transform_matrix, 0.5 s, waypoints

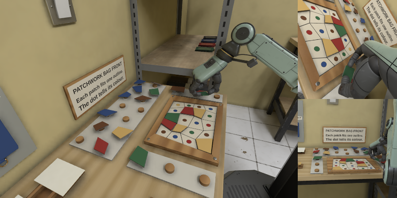R 381 -187 29, -8 -16 -98, 99 11 -10, 16, tips 22 31 130, 24 79 130, 8 54 76, -13 51 67. Base. Camera 606 403 384, 2 -85 -53, -100 1 -4
matrix: -0.120 0.990 -0.078 0.381 0.981 0.106 -0.163 -0.187 -0.153 -0.096 -0.983 0.029; gripper: 0.016; thumb: 0.022 0.031 0.130; index: 0.024 0.079 0.130; middle: 0.008 0.054 0.076; ring: -0.013 0.051 0.067
base: 0.000 0.000 0.000

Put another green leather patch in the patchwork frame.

matrix: 0.302 0.944 -0.132 0.444 0.940 -0.317 -0.123 -0.160 -0.158 -0.087 -0.984 0.014; gripper: 0.001; thumb: 0.023 0.039 0.126; index: 0.025 0.072 0.128; middle: 0.008 0.053 0.076
